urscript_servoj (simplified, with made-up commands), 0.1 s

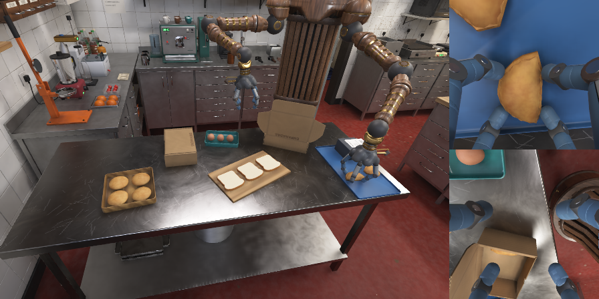R joints 63 90 -102 117 89 -72 -96, 594 -271 1085, 0 14 -99, -87 49 7, 109, tips 0 -64 179, 65 0 179, 0 64 179, -64 0 179. L joints 39 78 -108 59 89 -68 -90, 816 383 902, 0 0 -100, 36 93 0, 67, tips 0 42 178, 46 0 179, 0 -45 179, -45 0 179. Torso joints 476. Base. Camera 1923 11 1723, -77 -24 -59, -32 95 4
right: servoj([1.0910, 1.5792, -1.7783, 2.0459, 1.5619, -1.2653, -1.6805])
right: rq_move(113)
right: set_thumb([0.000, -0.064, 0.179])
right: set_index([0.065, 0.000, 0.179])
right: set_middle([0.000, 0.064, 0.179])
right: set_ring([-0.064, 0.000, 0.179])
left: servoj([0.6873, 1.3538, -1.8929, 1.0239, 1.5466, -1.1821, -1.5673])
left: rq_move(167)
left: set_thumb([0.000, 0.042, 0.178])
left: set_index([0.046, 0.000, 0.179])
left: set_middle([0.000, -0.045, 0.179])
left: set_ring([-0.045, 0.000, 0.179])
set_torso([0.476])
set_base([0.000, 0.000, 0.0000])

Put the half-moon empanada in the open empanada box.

right: rq_move(112)
right: set_thumb([0.000, -0.065, 0.179])
right: set_middle([0.000, 0.065, 0.179])
right: set_ring([-0.065, 0.000, 0.179])
left: servoj([0.6867, 1.3499, -1.8937, 1.0205, 1.5468, -1.1796, -1.5688])
left: rq_move(190)
left: set_thumb([0.000, 0.036, 0.176])
left: set_index([0.033, 0.000, 0.175])
left: set_middle([0.000, -0.033, 0.175])
left: set_ring([-0.032, 0.000, 0.175])
set_base([0.000, 0.000, 0.0003])
